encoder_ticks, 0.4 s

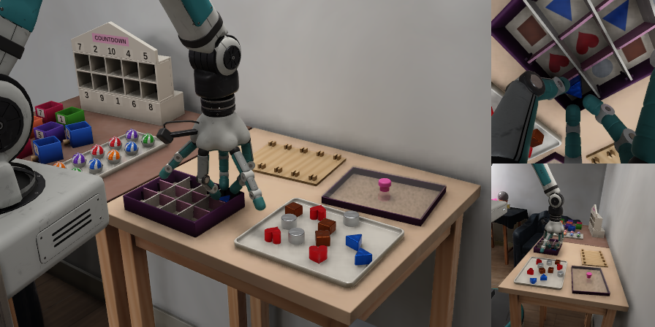R joints 12 28 121 0 31 -2, 494 -95 46, 0 0 -100, 98 -19 0, 24, tips 0 -20 147, 112 -37 129, 12 16 147, -12 16 147, -112 -37 129. Torso joints 661. Camera -480 -670 613, 80 43 -42, 46 -89 -4
2190,2364,3423,2048,2405,2027,24,0,-20,147,112,-37,129,12,16,147,-12,16,147,-112,-37,129,661

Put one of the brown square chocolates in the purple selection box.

2238,2352,3385,2046,2455,1745,39,0,-28,147,113,-37,129,16,22,147,-16,22,147,-112,-37,130,661
